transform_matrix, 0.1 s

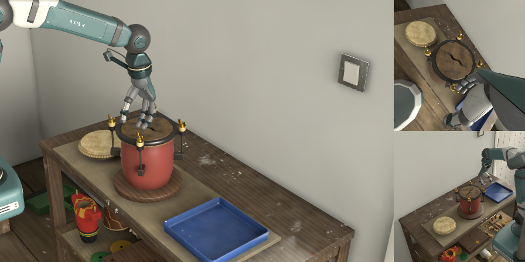R 463 -108 303, -52 -14 -84, 83 14 -53, 60, tips 15 8 124, 23 82 125, 6 86 125. Base. Camera -290 -1314 1029, 56 68 -47, 78 -62 2
matrix: -0.196 0.832 -0.518 0.463 0.980 0.144 -0.138 -0.108 -0.040 -0.535 -0.844 0.303; gripper: 0.060; thumb: 0.015 0.008 0.124; index: 0.023 0.082 0.125; middle: 0.006 0.086 0.125
base: 0.000 0.000 0.000

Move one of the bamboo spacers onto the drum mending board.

matrix: -0.122 0.885 -0.450 0.467 0.991 0.080 -0.112 -0.106 -0.063 -0.459 -0.886 0.298; gripper: 0.041; thumb: 0.015 0.020 0.124; index: 0.023 0.076 0.125; middle: 0.006 0.074 0.125
